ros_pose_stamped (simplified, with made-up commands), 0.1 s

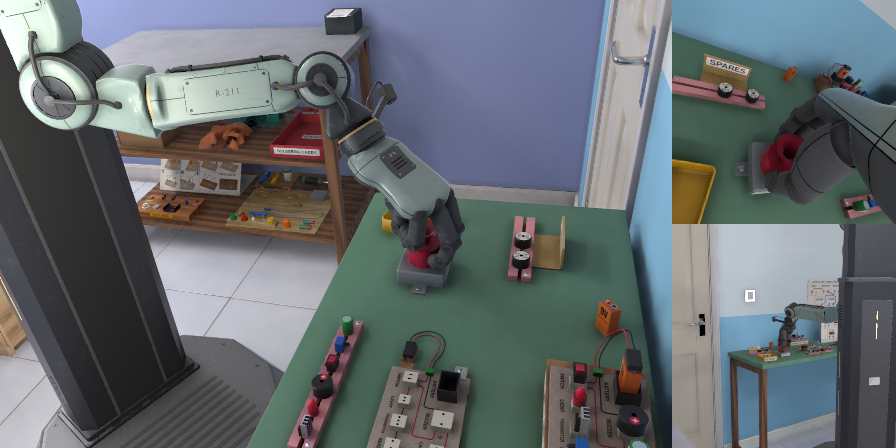R 489 259 48, 0 10 -100, 100 -7 -1, 36, tips 20 27 148, 31 83 150, 8 83 149, -14 52 67. Base. Camera 897 -296 529, -61 58 -53, 73 67 -10
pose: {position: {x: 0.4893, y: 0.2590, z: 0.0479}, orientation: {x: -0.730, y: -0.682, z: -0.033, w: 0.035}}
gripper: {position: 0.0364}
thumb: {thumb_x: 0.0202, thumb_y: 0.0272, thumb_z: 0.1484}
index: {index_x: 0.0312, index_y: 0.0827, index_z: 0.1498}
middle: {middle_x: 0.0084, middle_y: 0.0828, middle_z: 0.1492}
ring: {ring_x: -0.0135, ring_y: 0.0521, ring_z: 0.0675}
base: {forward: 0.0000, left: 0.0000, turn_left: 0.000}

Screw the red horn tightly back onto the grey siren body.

pose: {position: {x: 0.4889, y: 0.2593, z: 0.0478}, orientation: {x: -0.811, y: -0.584, z: -0.034, w: 0.028}}
gripper: {position: 0.0217}
thumb: {thumb_x: 0.0256, thumb_y: 0.0673, thumb_z: 0.1343}
index: {index_x: 0.0280, index_y: 0.0607, index_z: 0.1429}
middle: {middle_x: 0.0076, middle_y: 0.0638, middle_z: 0.1421}
ring: {ring_x: -0.0135, ring_y: 0.0522, ring_z: 0.0675}
base: {forward: 0.0001, left: 0.0000, turn_left: 0.000}
